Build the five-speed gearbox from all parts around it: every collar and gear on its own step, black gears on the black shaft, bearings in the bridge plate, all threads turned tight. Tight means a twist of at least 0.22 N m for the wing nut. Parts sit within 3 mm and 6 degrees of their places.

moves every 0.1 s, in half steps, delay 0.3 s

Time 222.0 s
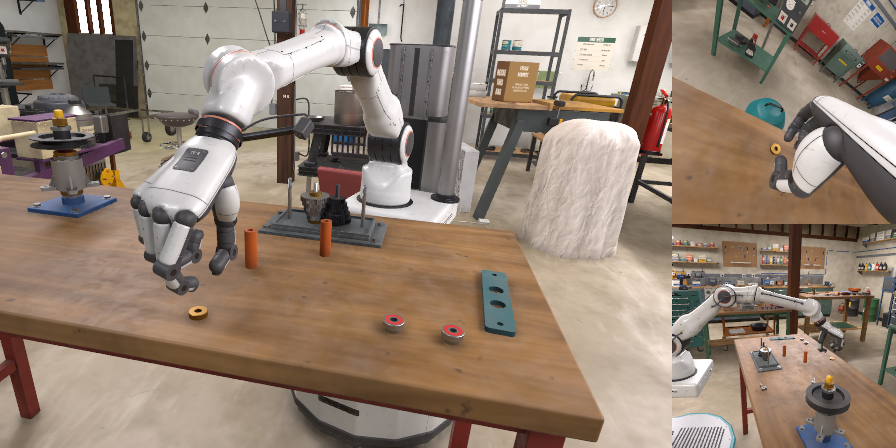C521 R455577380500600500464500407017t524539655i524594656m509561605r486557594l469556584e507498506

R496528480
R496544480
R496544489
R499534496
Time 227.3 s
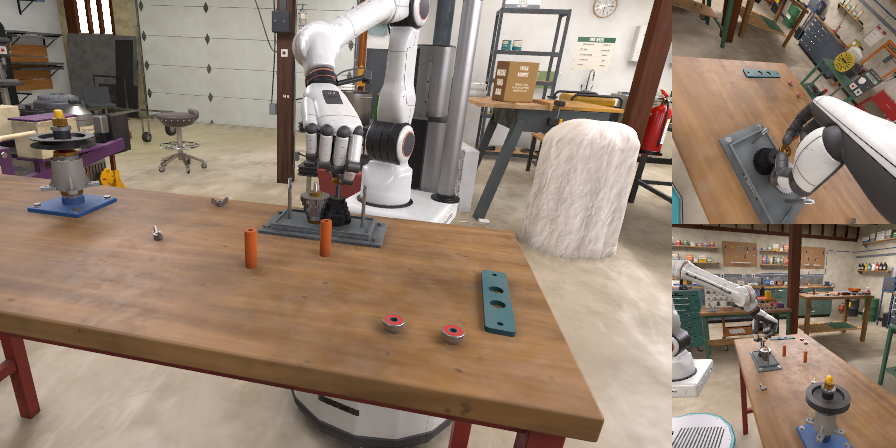C521 R500561460500600500532500405008t524545655i525585657m509564589r485561580l469560572e541468572

R501512502
R500520500
R498524501
R500522500
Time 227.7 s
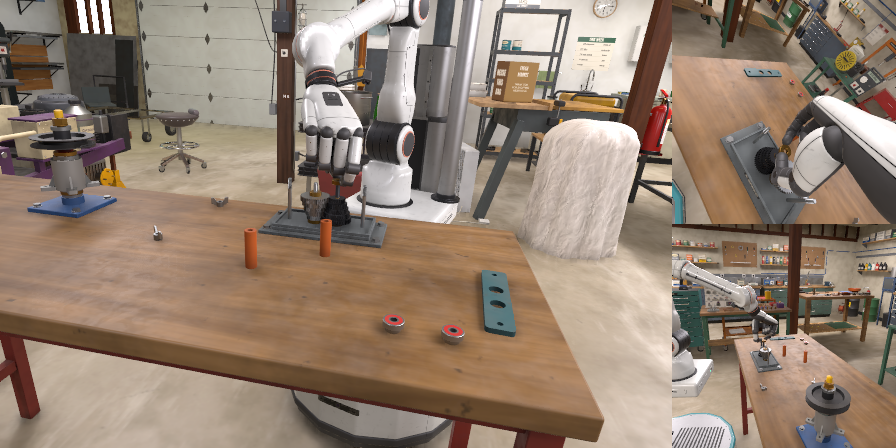C521 R501563461500600501532501405008t524545655i525585657m509564589r485561580l469560572e540468571

R500516500
R498514501
R498512501
hold
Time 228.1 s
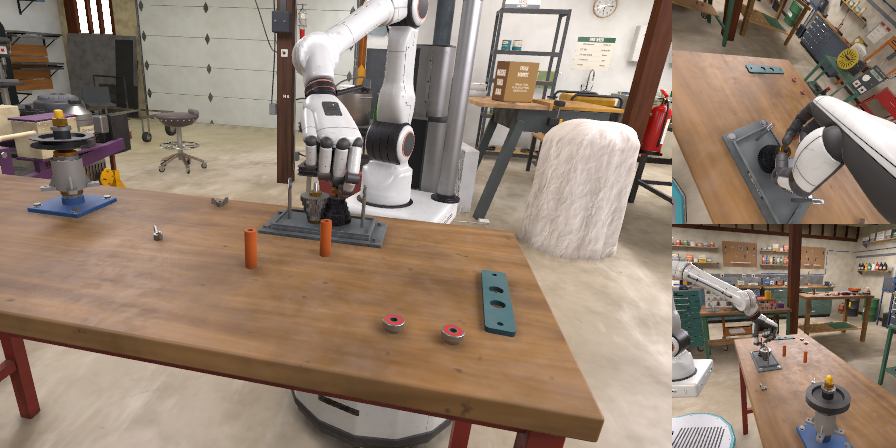C521 R501568461500600501532501405008t524545655i525585657m509564589r485561580l469560572e539468570

hold
R500502500t501506498i501495498
Rt500502499i500498499
Rt500499500i500501500
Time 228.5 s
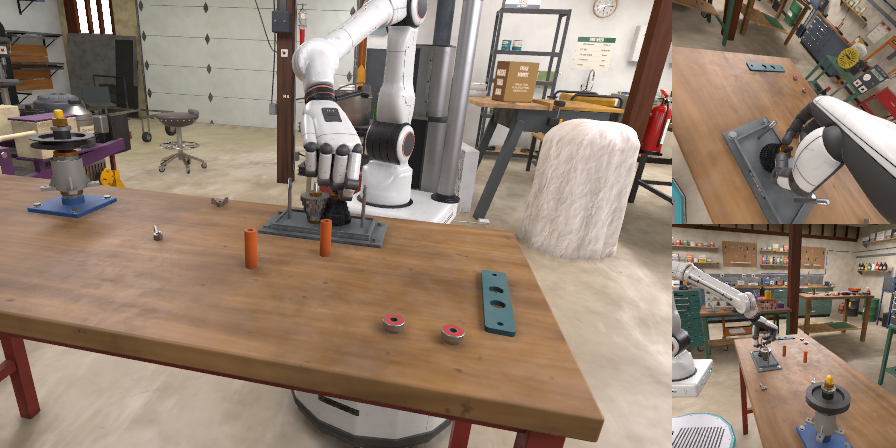C521 R500570461500600501531501405008t524545655i525585656m509564589r485561580l469560572e539467569

Rt500498500i500502500
Rt500498500i500503500
Rt500497500i500503500
Rt500497500i500503500
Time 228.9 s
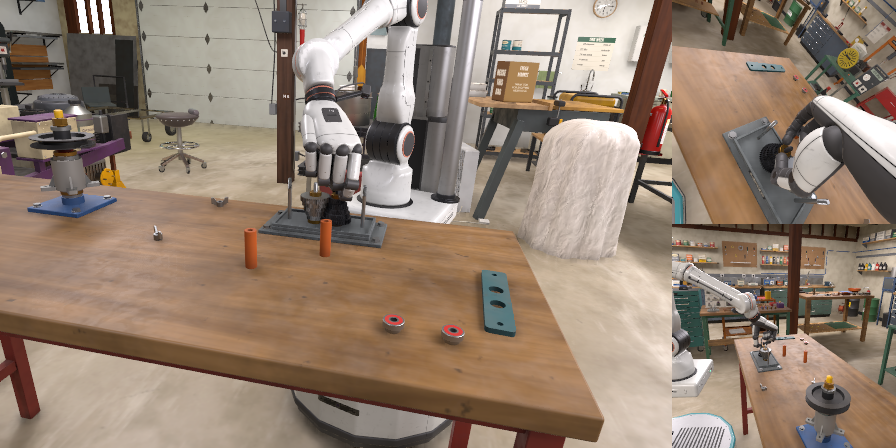C521 R500570461500600501531501405010t525544655i525585656m509564589r485561580l469560572e539468569

Rt500497500
hold
Rt500498501r501500500l499500500
R499496503t500501500i499501500m500499505r501499502l500498503
R499482503t500502500m500498510r501495505l500498504
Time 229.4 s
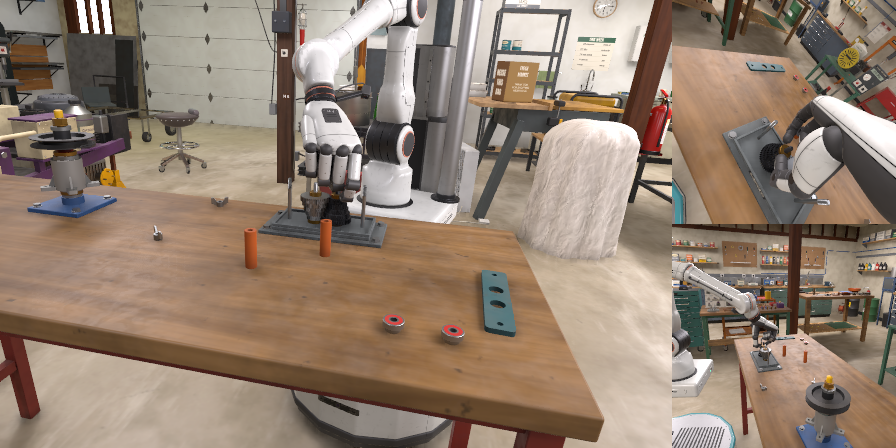C521 R500570460500600501532501405015t524540655i525589656m509564589r486561580l468560572e539468569

R500466500t500501500i499503500m500497511r500498508l501497508
R500446494m500499510r499499506l501499504
R495434483m500500507r499500504
R487454452m500500503r500500503l501500502
R480486423m500501502r500500503
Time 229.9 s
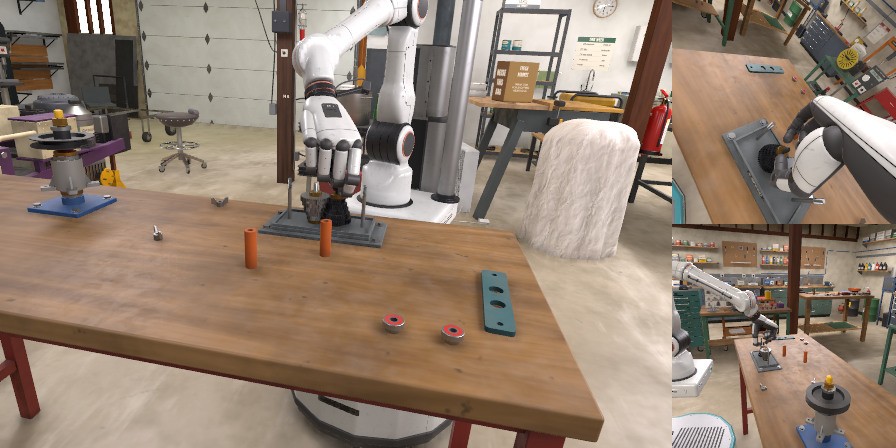C521 R500563460500600501531501405014t525541655i524592656m509561601r486558587l469557579e540468571

R475518407r500500503
R474532412498500501500r500500503l500500502
R480536431m500500501r500500503l500500502
R488530456496500499500
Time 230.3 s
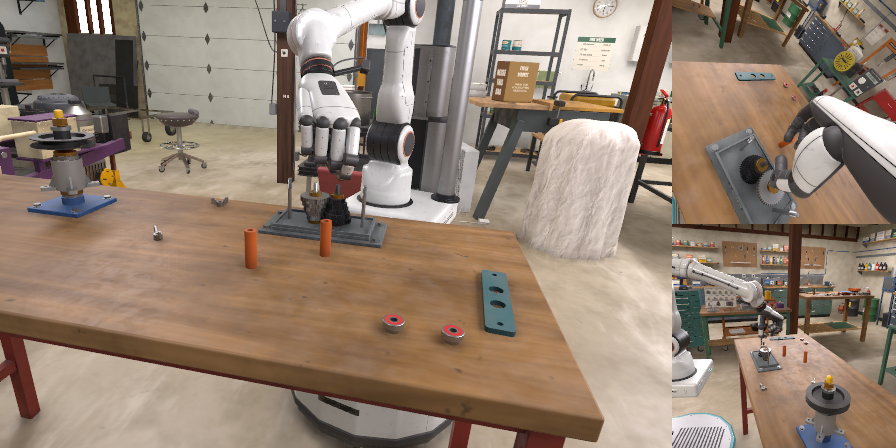C521 R497558446500600502532502405015t524541655i524593656m509562604r486557591l469556581e533468560

R495518478l501499502
hold
hold
hold
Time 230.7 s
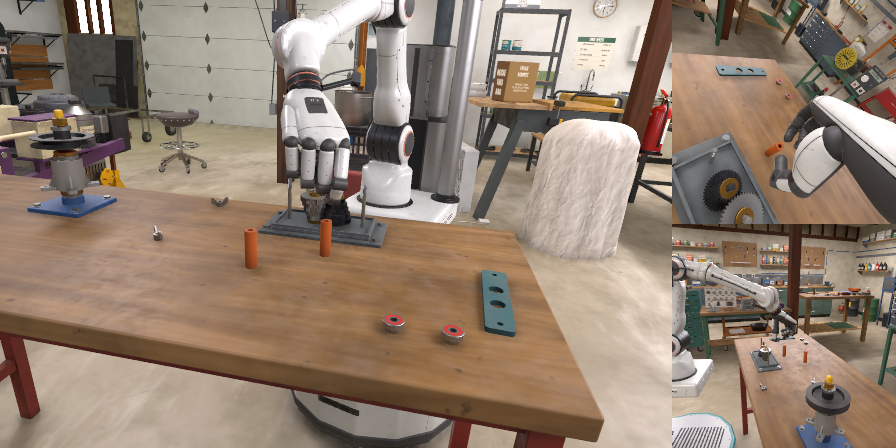C521 R494564435500600502532501405015t524541655i524593656m509562605r486557594l469556583e527470549

R504514492
R507528481
R507542481
R504544486
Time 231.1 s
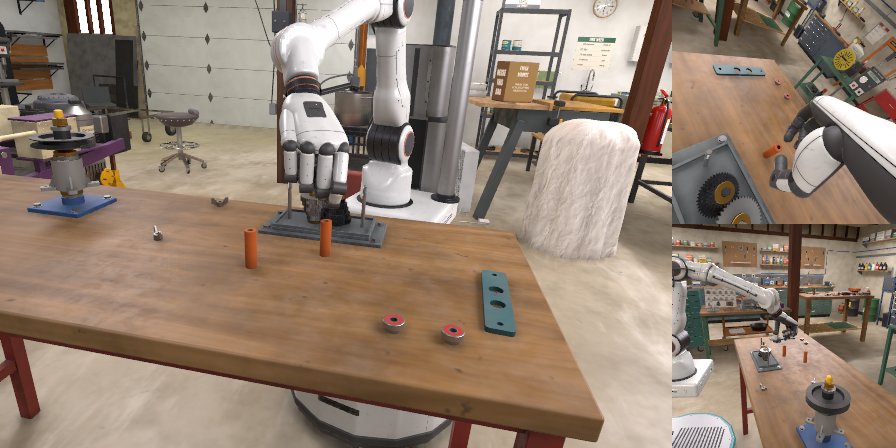C521 R494565434500600500532500405015t524541655i524593656m509562605r486557594l470555584e527470549

R503536495
R502520499
R501508502
hold
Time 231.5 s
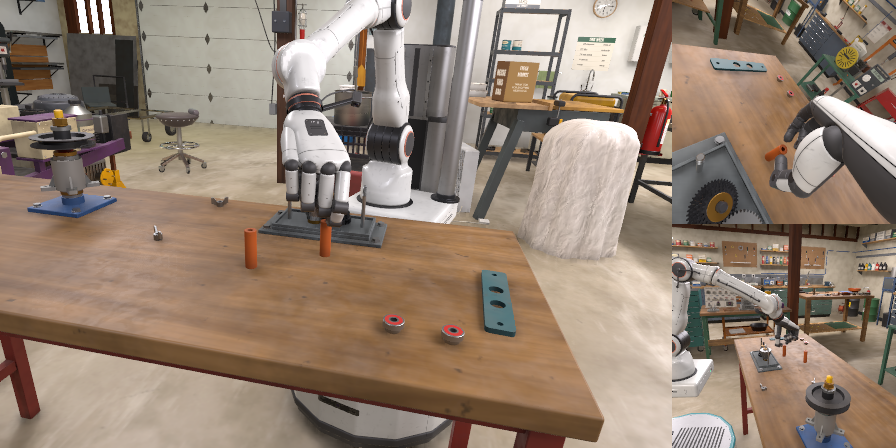C521 R495574430500600501532501405015t524541655i524593656m509562605r486557594l470555584e525471544

hold
Rt500503500i500497500
Rt500505500i501495500
R501498502
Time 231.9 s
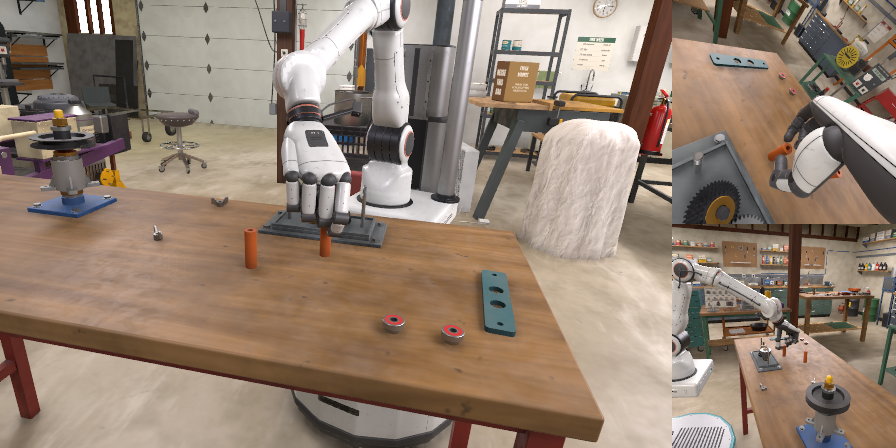C521 R495576430500600500532500405015t524541655i524593656m509562605r486557594l470555584e524471544

Rt500503500i501495500
Ri500495500
Rt500502500i500495500
Rt500503500i500495500
Rt500499499i500499499
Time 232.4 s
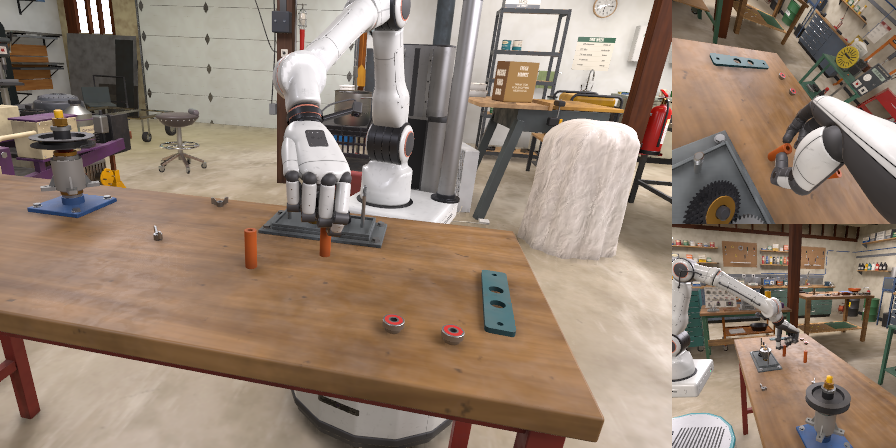C521 R495576430500600500532500405007t525546655i525587657m509562605r486557594l470555584e525471544

Rt500505497i501495497m500500498r500500498l500500498
Rt501510495i502490494m500499495r500500496l501500496
Rt502514494i503487493r500500496l501501496
Rm500500495r500500496l501501496
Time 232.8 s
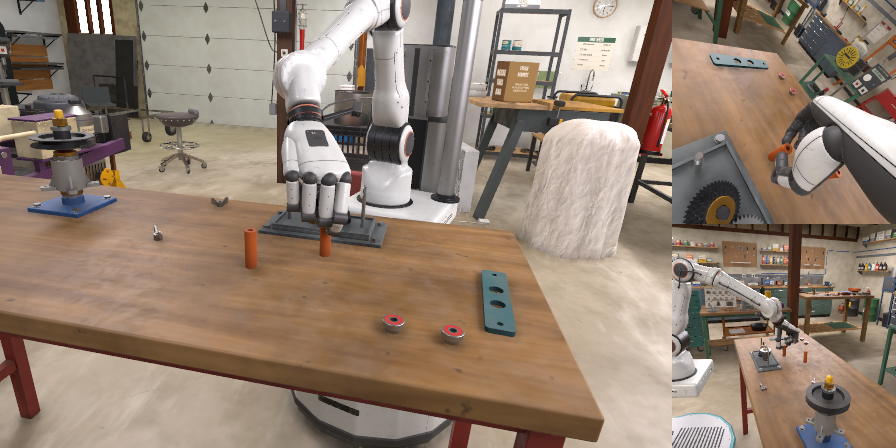C521 R495576430500600500532500405006t524546655i525584657m509562605r486557594l470555584e525471544

Rt501514494i502487494m500500495r500500496l501501496
Rr500500496
Rm500500496r500501496l500501497
R501496502t502514494m500500496r500501496l500501497
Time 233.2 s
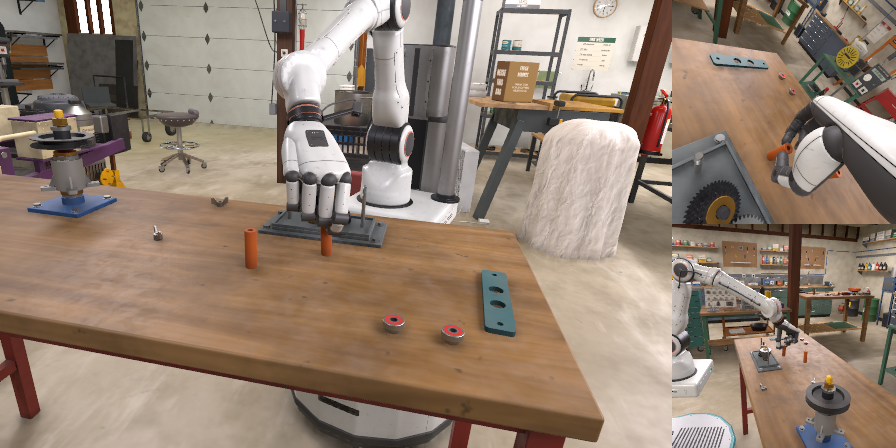C521 R495576430500600500532500405003t525548654i527583656m509561599r486557589l470556579e525471544

R501488502
R501474504m500501496r499501496l500501497
R509456516
R518438530
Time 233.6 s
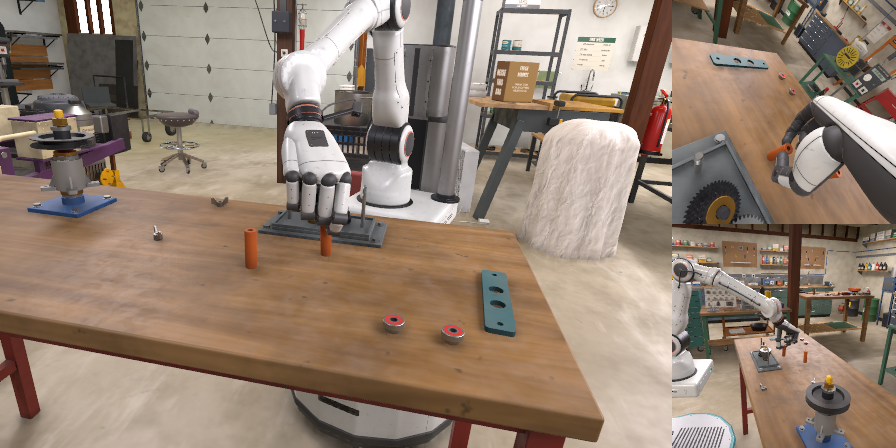C521 R495576430500600500532500405003t524548654i526583656m509561594r486558584l470558575e525471544

R530428547m500502498r500502498l500501499
R540428561
R546432567
R548434571
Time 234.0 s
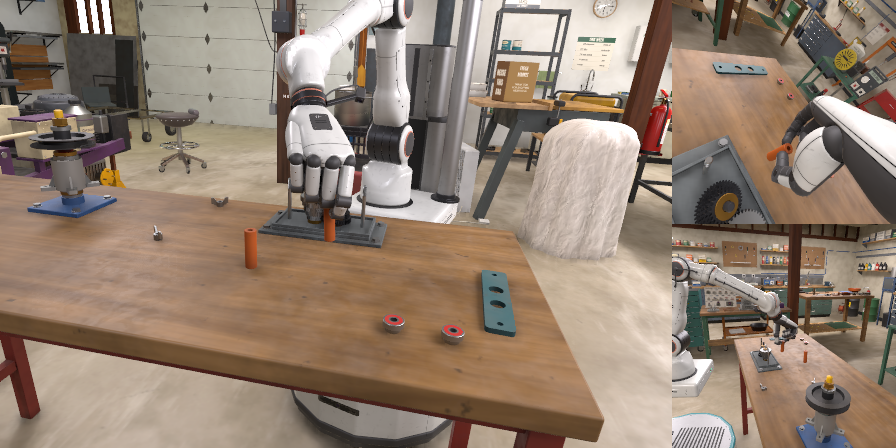C521 R498566434500600500532500405003t525548654i526583656m509562590r486558581l469559573e530469553

R545442570
R542454566
R533478550
R520502529
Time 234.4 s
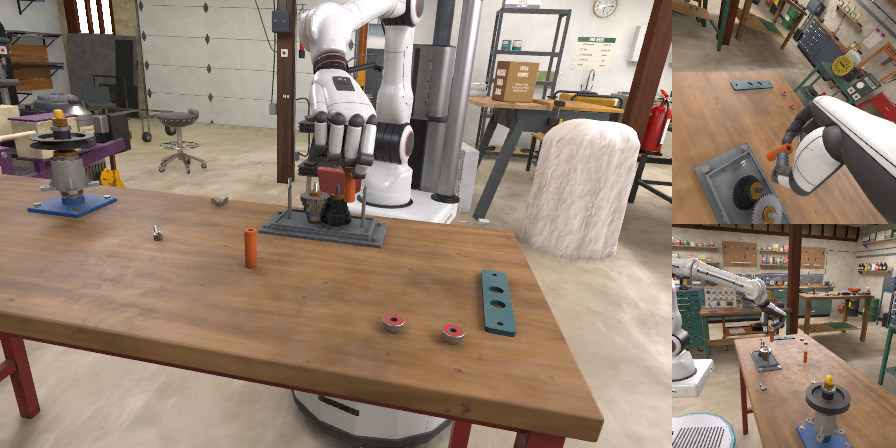C521 R507551449500600499532499405004t525548654i526583656m509564589r486560580l469560572e540468572

R509508514
hold
hold
hold
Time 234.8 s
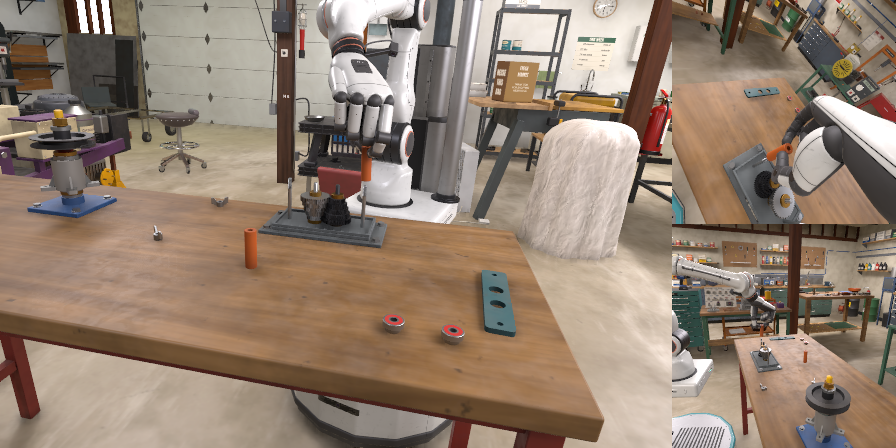C521 R514548458500600500532500405004t525548654i526583656m509564589r486560580l469560572e544469580

R498502501499500503500
R498502501495500506500
R500502500495500506500
R501502502495500506500
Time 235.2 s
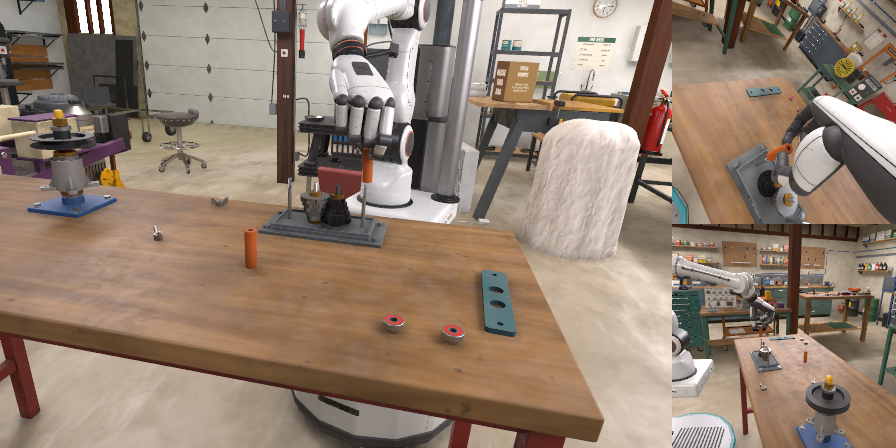C521 R514548458500600500532500405004t525548654i526583656m509564589r486560580l469560572e544469580

R499510503497500505500
R499516503
R500530500
R500546500
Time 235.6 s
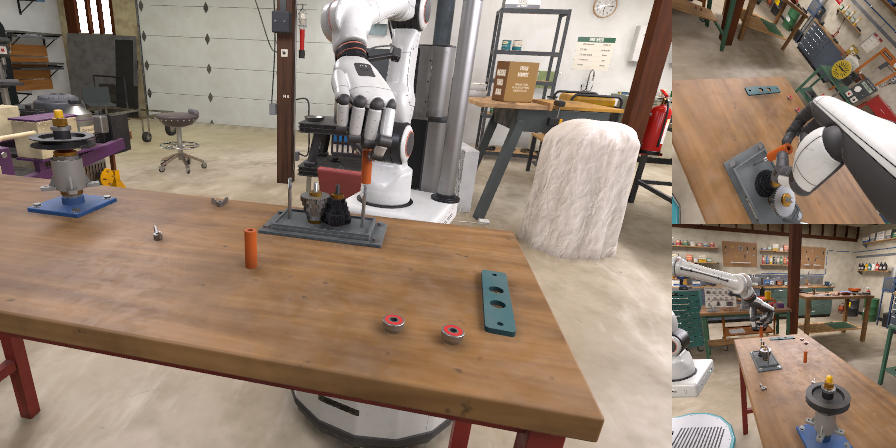C521 R513549458496600497532499405004t525548654i526583656m509564589r486560580l469560572e544469582

R500556500
R501560502
R499558503
R498554501
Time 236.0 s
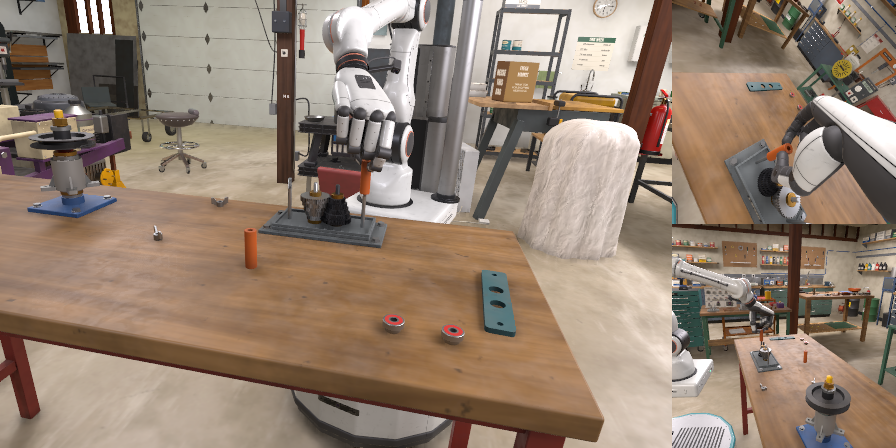C521 R513557458495600497532499405004t525548654i526583656m509564589r486560580l469560572e543469580

R500542500
R501528502
R499510503
hold
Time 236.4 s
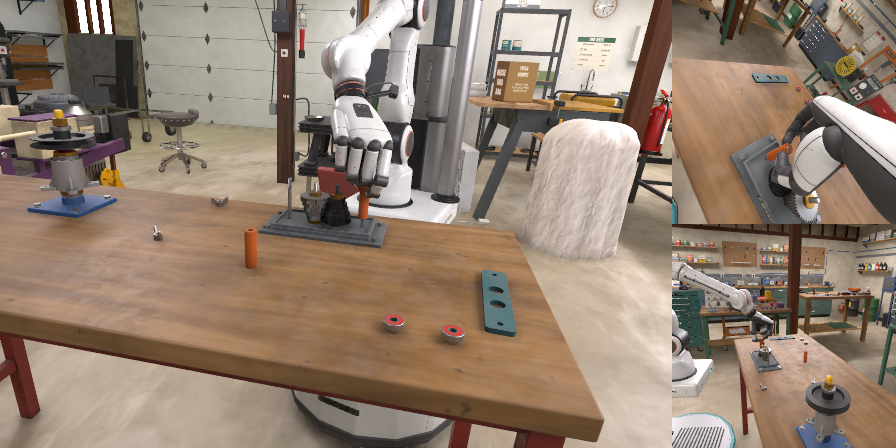C521 R513570458495600497532499405004t525548654i526583656m509564589r486560580l469560572e542468576

hold
hold
Rt501507497i501493497
Rt500499500i500499500
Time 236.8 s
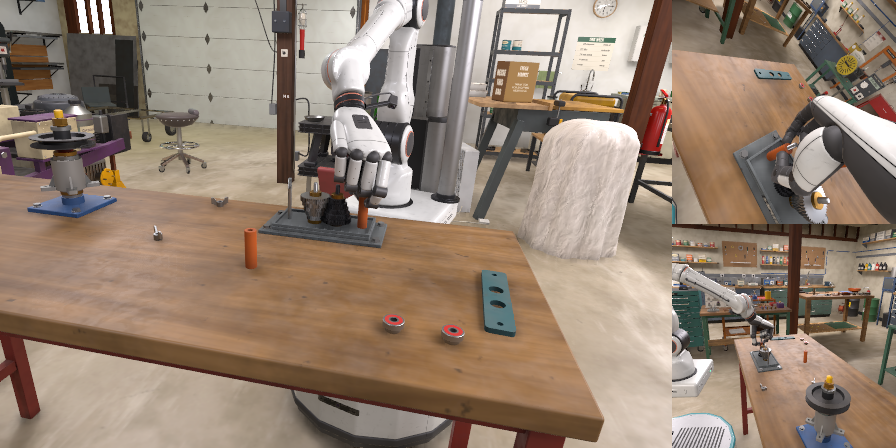C521 R513572458495600497532499405004t525548654i526583656m509564589r486560580l469560572e541468576

Ri500501500
R500500500t500498500i500502500
Rt500498500i500502500
Rt500497500i500503500
hold
Rt500499500i500503500m500499505r500499502l501498503
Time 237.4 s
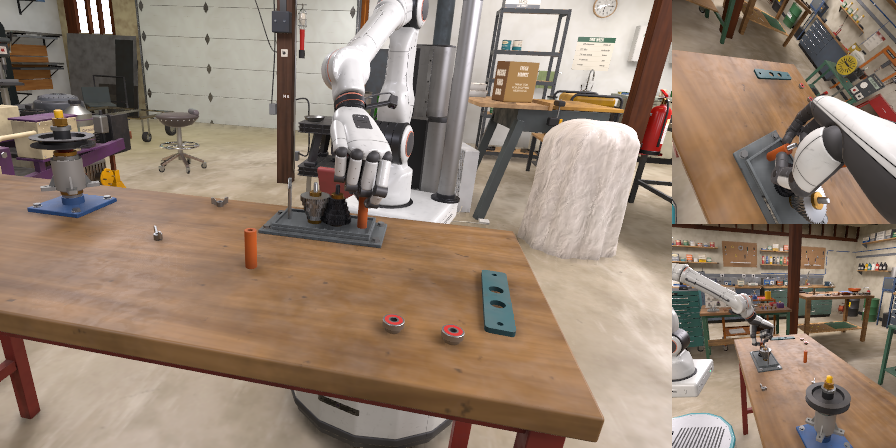C521 R513572458495600497532499405007t525546654i525584656m509564589r486560580l469560572e541468576

Rt500501500m500499508r500499505l500498505
Rm500499508r500499505l501497508
Rm500499505r500498509
R501500502m500500505l501499505
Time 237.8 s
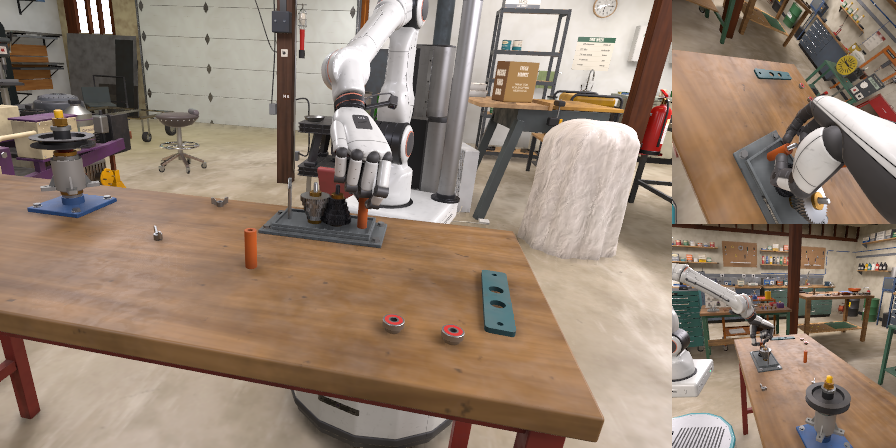C521 R513572458495600497532499405011t525543654i525588657m509563593r486559582l469558575e541468576

Rm500500506r500499505
Ri499500500m499500507r500500502l501500502
R501492502m499500507
R501476502m500500506
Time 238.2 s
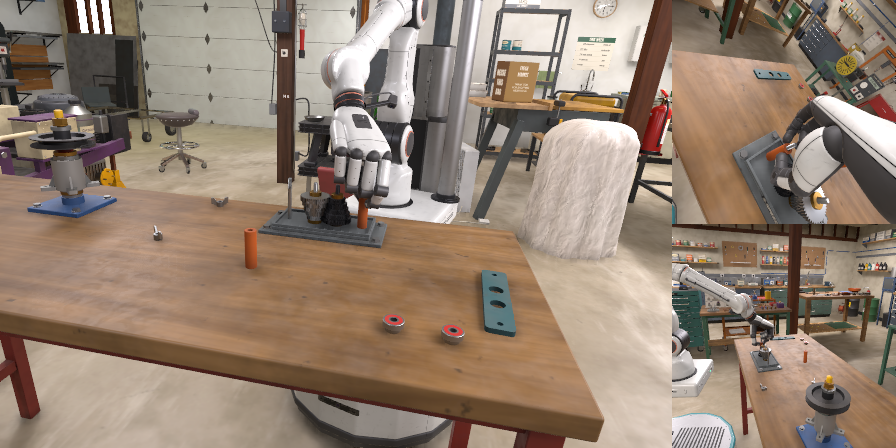C521 R513572458495600497532499405009t525544654i525588657m509562599r486557591l469556582e541468576

R498452501t500496500i500504500m500500505r500500501l500500501
R495430497500502500500m500500501r500500502
R478428484m500500498l500500501
R451446463501504497500
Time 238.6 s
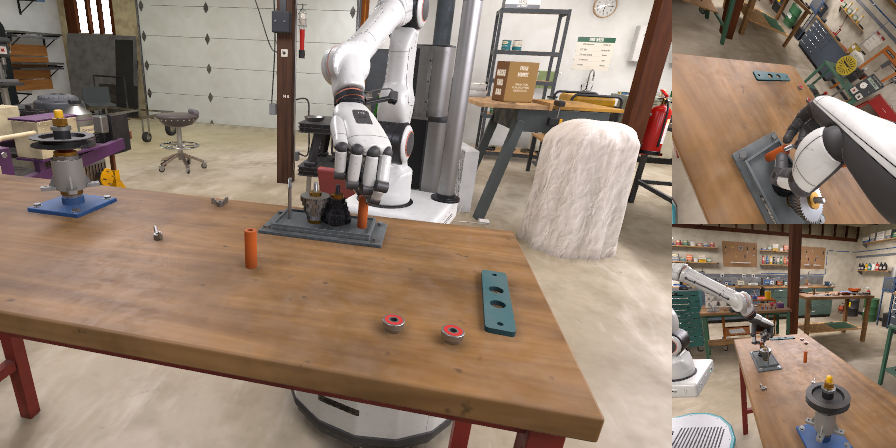C521 R513567458495600497532499405010t525544654i525590657m509562607r486557592l470556583e542468578

R426472446503504497500
R412494435503504497500l500500501
R409508432501504497500
R412514433499504498500
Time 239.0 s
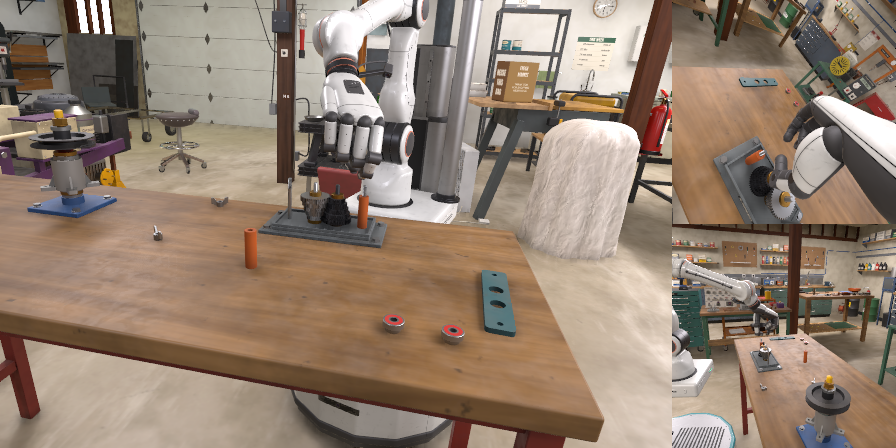C521 R504555451496600498529499404015t525541654i525593657m509562605r486557593l470556584e539468571

R412518435
R411520436500504500500
R412520435500506500500
R415522437497504499500
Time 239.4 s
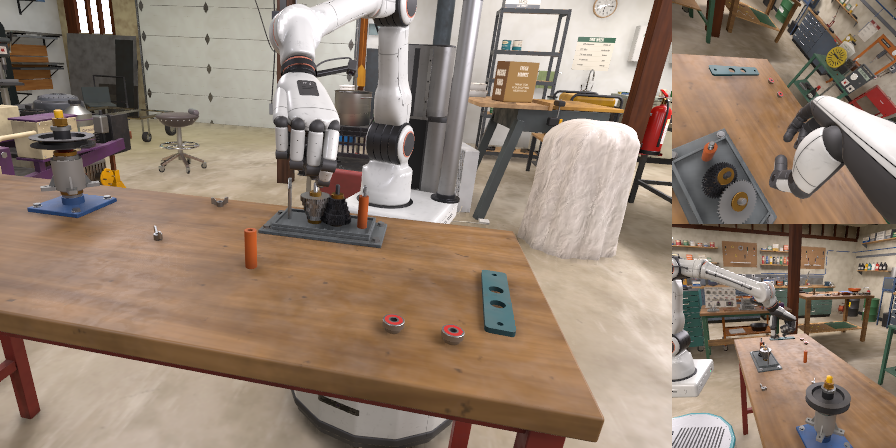C521 R485558436499600500527500404015t525540654i525593657m509562605r486557594l469556585e527469551

R429522447498504501500
R448520462498504501500
R472512479
R487504493
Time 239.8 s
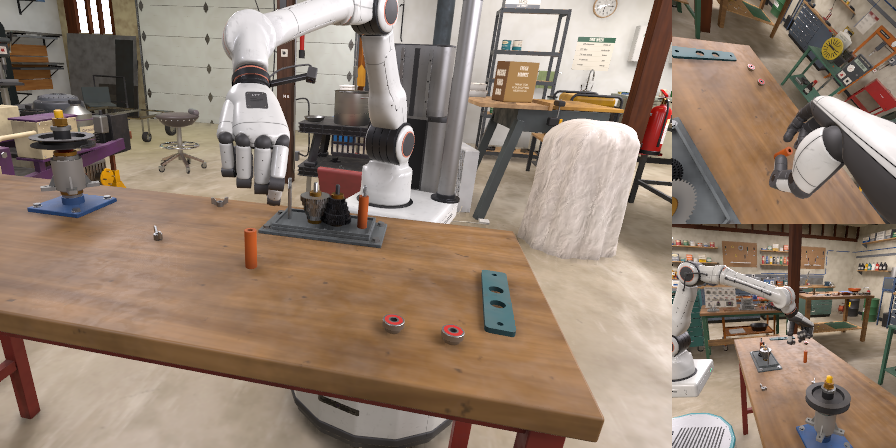C521 R467563422500600501524501403015t525540654i525593657m509562605r486557594l469556585e513477534

hold
hold
hold
R503514491
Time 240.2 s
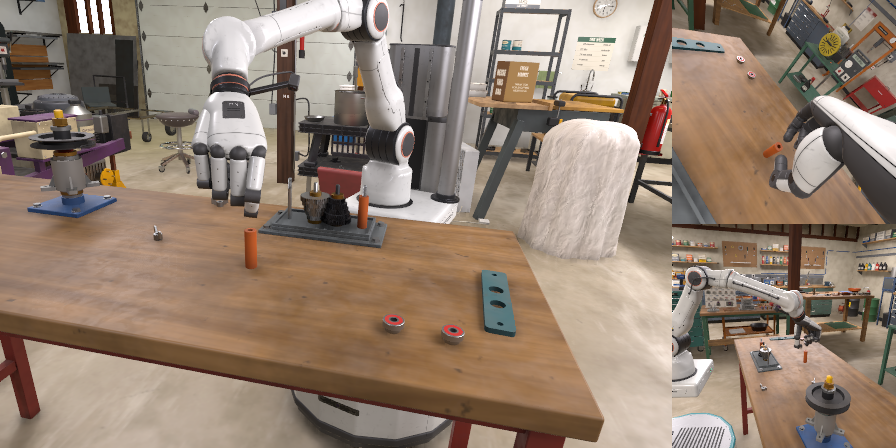C521 R463565420500600501524500403015t525540654i525593657m509562605r486557594l469556585e511479532

R506528479
R507542477
R505542484
R504536492
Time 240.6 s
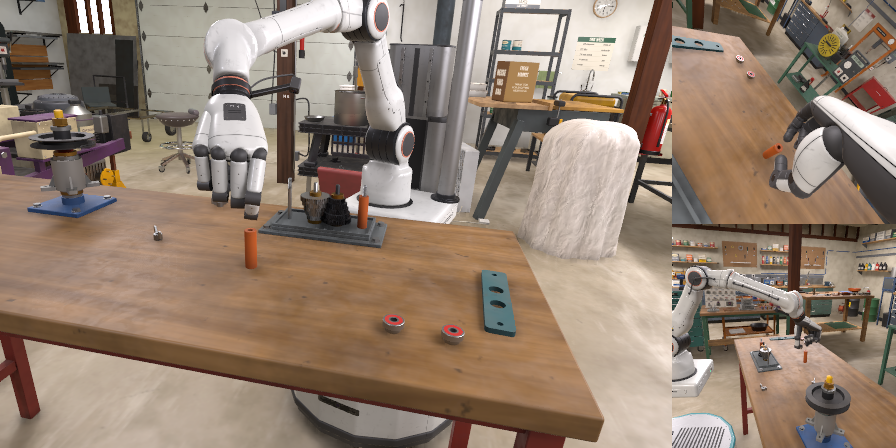C521 R464568417500600501524500403015t525540654i525593657m509562605r486557594l469556585e510480530

R500520500
R501508502
hold
R501498502
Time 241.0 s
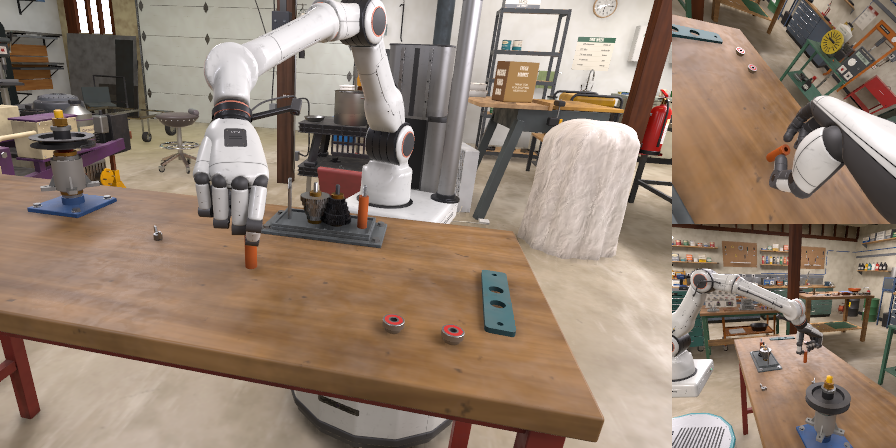C521 R464576415500600501524501403015t525540654i525593657m509562605r486557594l469556585e509482527

Rt500503500i500497500
Rt500505500i500495500
Ri500495500
Ri500495500
Rt500502501i501495500
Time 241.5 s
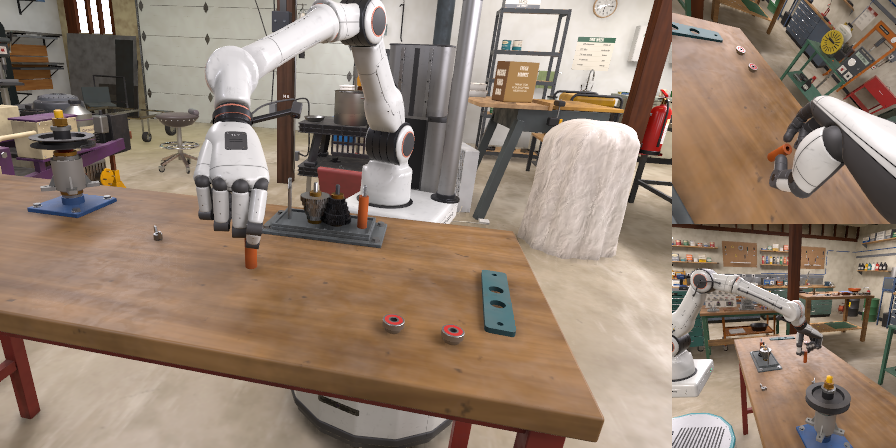C521 R464576415500600500523500403012t525543654i525590657m509562605r486557594l469556585e509482527

Rt500502500i501494500
Rt500503500i501494500
Rt500499499i500499499
Rt500505498i500495497m500500498r500500498l501500498
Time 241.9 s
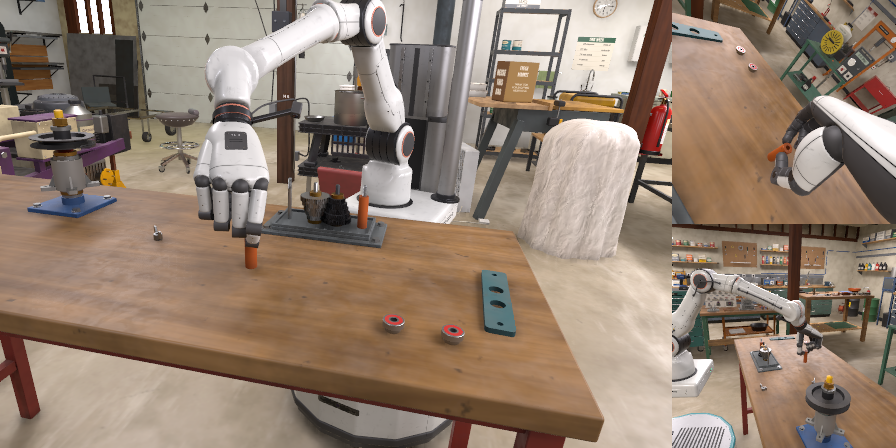C521 R464576415500600500523500403006t525546655i526585657m509561605r486557594l469556585e509482527

Rt501511495i502490494m500500495r500500496l501501496
Rt501515494i502487493r500500496
Rm500500495r500500496l501501496
Rt502515494i503486493m500500496r500500496l501501497
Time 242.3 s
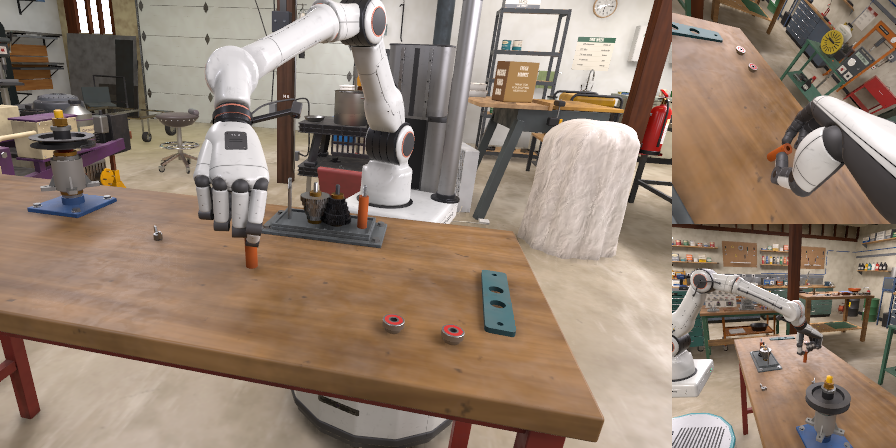C521 R464576415500600500523500403003t524547654i526582656m509562603r486557592l470556583e509482527

Ri503486493m500500496r500500496l501501497
Rm500500496r499501496l500501497
Rt501510496i501489495m500500496r499501496l500500497
Rt501506498i500493497m500500496r500501496l500501497
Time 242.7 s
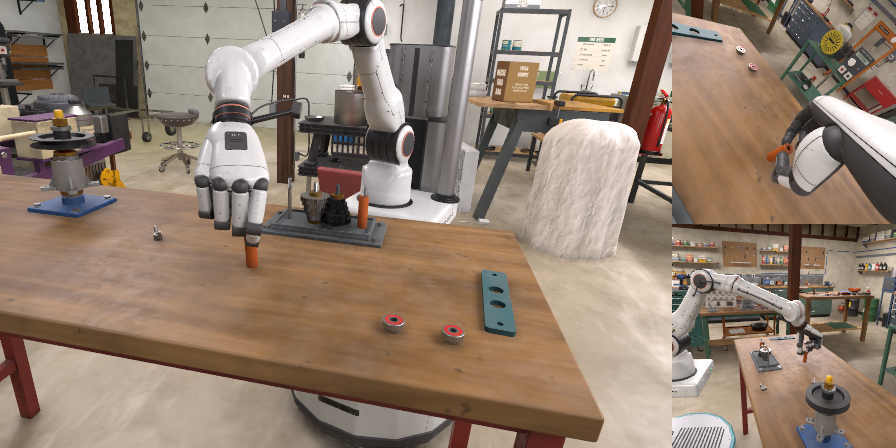C521 R464576415500600500523500403003t524548654i527583657m509562597r486557587l470558578e509482527

R501492502m500500496r500501496l500501497
R501482502m500501497l500501497
R503464516m500501497r499502498
R508448537500502500500t501507497m500502498
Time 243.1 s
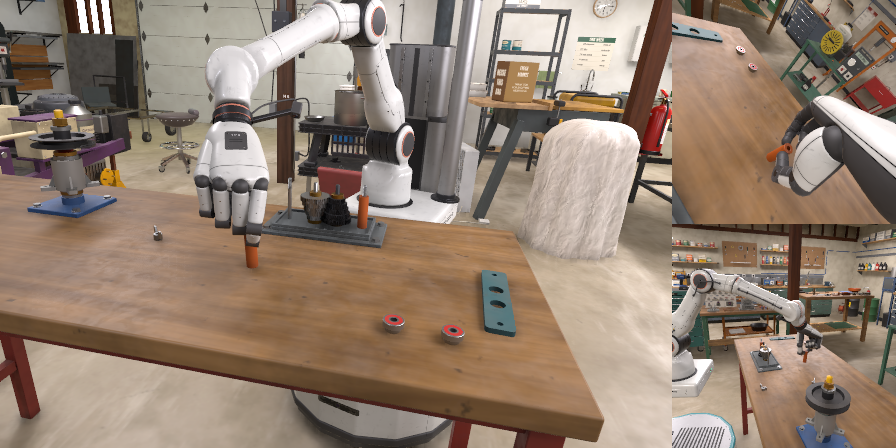C521 R464576415500600500523500403003t524548655i525583657m509562592r486558582l469559574e509481527

R513438561500504500500i501492496r499502499
R518440578500504500500t502508497i502491496r500502499
R521442592502504499500t502510496i502490495
R521446598502504499500t501511495i502489494
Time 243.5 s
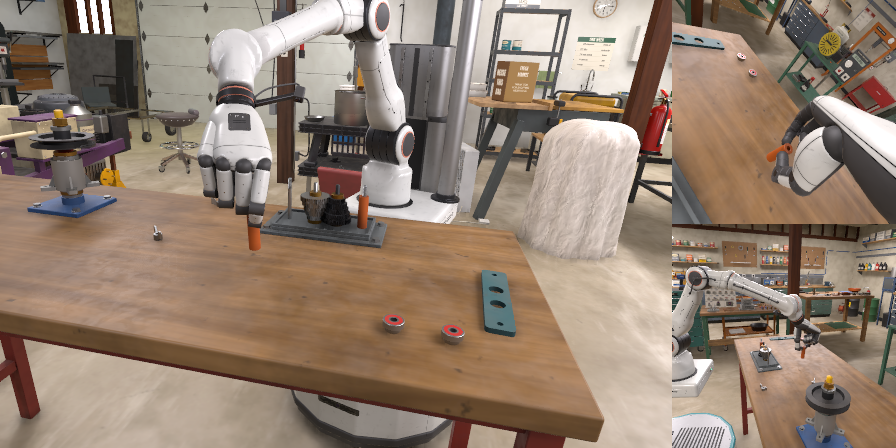C521 R466564424499600499522500402004t524548654i525582657m509564589r485560580l469559572e513476534

R522450598502504499500t501513494i502487493
R524452602504504499500t502514494i503486493
R523456600503504497500i503486492
R521462598503504497500
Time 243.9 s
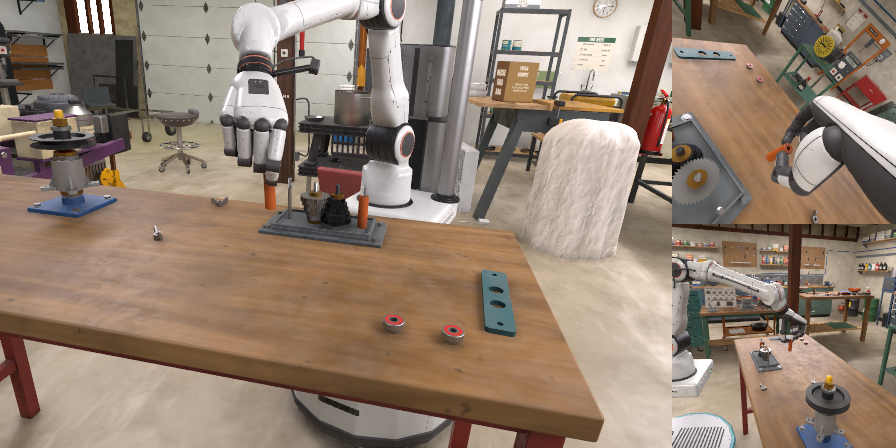C521 R470555442499600499519499402004t524548654i525582657m509564589r486561579l469559572e525469552

R518478584
R514498557504502499500
R507510529
R502506512
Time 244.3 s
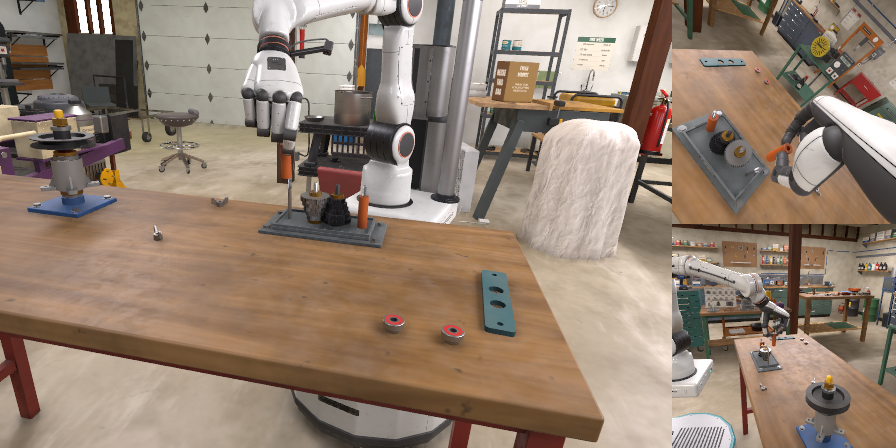C521 R475547462499600498516498401004t525548654i526582657m509564589r486561579l469559572e537467567

hold
hold
R501500502
R501500502501500502500
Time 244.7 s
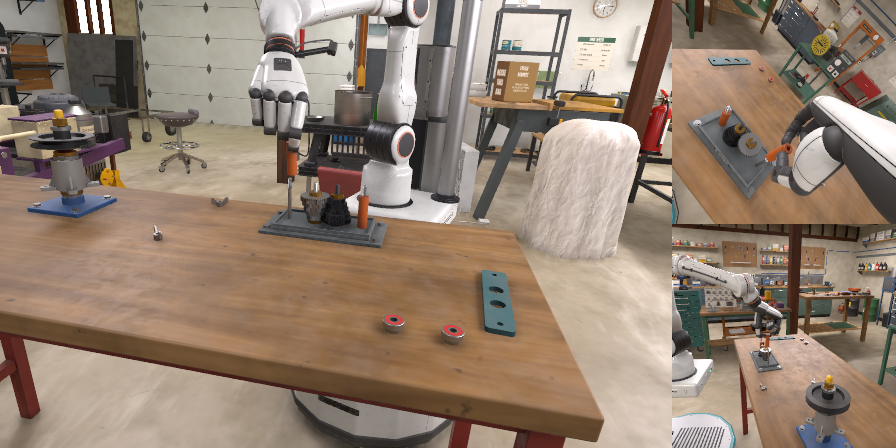C521 R475548466500600499515499401004t525548654i526582657m509564589r486561579l469559572e539467568

R498502501497500505500
R498502501494500506500
R501502502494500506500
R501504502494500506500
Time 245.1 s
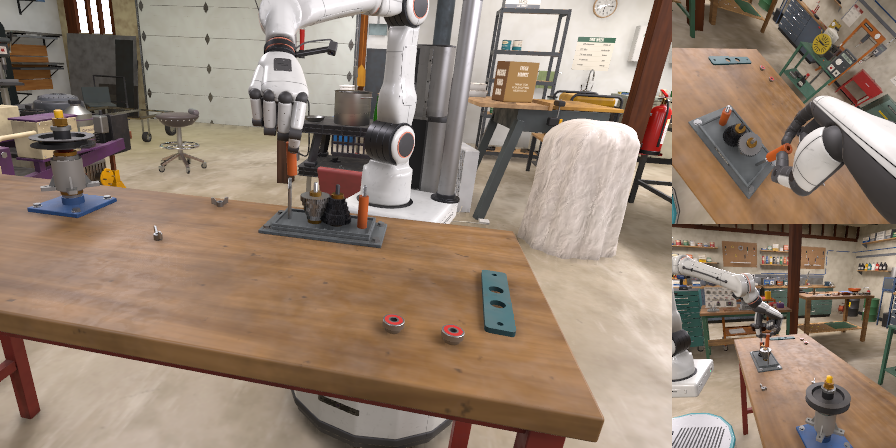C521 R475549465498600499515499401004t525548654i526582657m509564589r486561579l469559572e540468569

R500512500
R500524500
R500538500
R501550502
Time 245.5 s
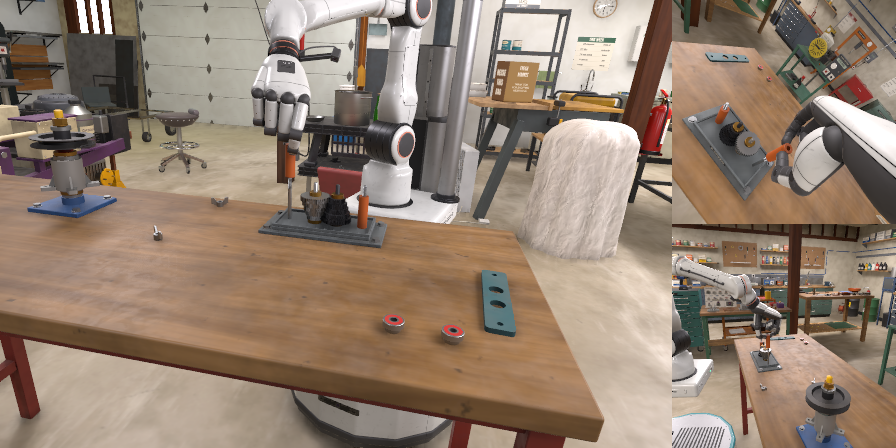C521 R475550465495600495515496401004t525548654i526582657m509564589r486561579l469559572e542468571

R499558503
R501560502
R500560500
R500550500
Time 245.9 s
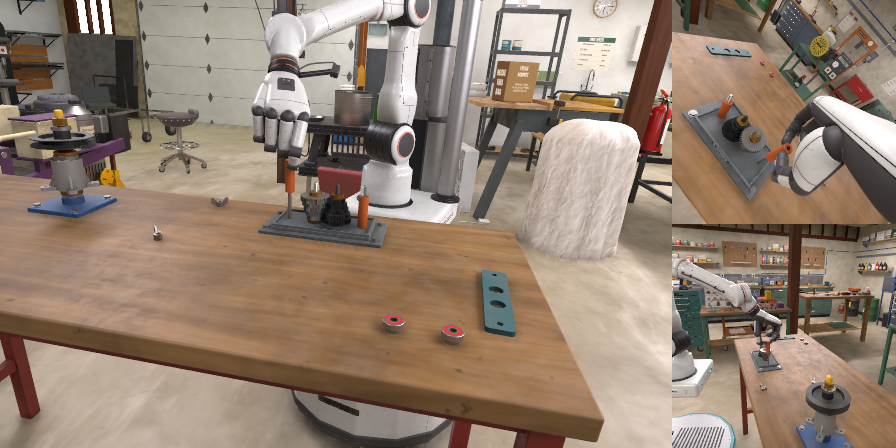C521 R475560465495600495515496401004t525548654i526582657m509564589r486561579l469559572e540468569

R501534502
R501518502
hold
hold
